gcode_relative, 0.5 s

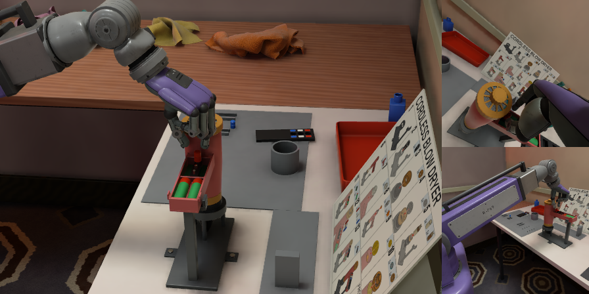R 668 105 218, 0 0 -100, 100 7 0, 4, tips 15 31 122, 15 65 123, 6 36 87, -8 31 78, -18 32 70. Base. Camera 1076 -865 795, -31 82 -49, 94 33 -4

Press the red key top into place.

G91 G1 X-16.3 Y-3.7 Z2.9 A4.0 B1.0 C0.0 S4.4
